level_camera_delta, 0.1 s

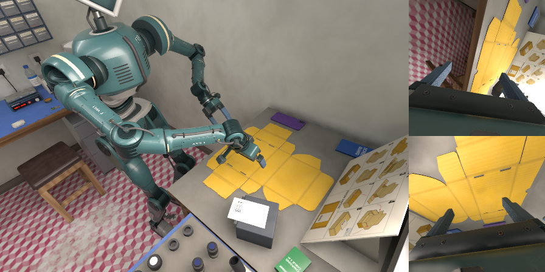R 94 633 592, 31 90 31, -70 0 72, 110. L 10 673 862, 51 69 -52, 48 -73 -49, 110. Base. Camera 729, -8 65 76, 99 12 0

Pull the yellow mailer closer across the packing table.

R500504500500500500500 L499500500 B500500500
